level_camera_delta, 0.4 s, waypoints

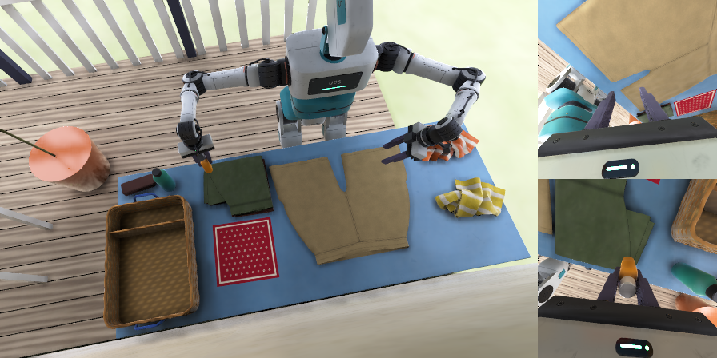R -306 1145 542, 1 100 1, -95 1 -31, 33. L 438 1075 534, -46 88 10, -21 0 -98, 57. Base. Camera 1296, -3 93 37, 100 3 0

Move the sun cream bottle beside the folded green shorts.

R400523491500497501495 L500500500 B500500500
